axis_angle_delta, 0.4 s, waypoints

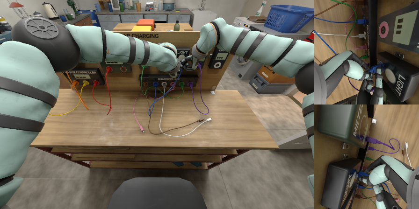R 644 -127 225, 55 68 -48, -14 -49 -86, 1, tips 15 30 104, 13 48 105, 6 38 52. L 626 -127 221, 70 -70 -13, 0 -18 98, 0, tips 9 -33 104, 15 -38 104, 5 -37 56. Base. Head 0 42. Camera 135 -1 507, 65 0 -76, 0 -100 0

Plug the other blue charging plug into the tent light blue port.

right position: 0.2 0.0 -0.1; rotation: 0.19 0.98 0.07 0.3; gripper: 0.0; thumb: 0.4 2.4 -1.2; index: 0.5 -2.3 -1.2; middle: 0.0 0.0 0.1
left position: 1.4 0.0 0.0; rotation: 0.95 -0.04 0.30 0.9; gripper: 0.0; thumb: 0.5 -1.5 -0.6; index: 0.3 1.2 -0.6; middle: 0.0 0.0 -0.3
base: 0.0 0.0 0.0
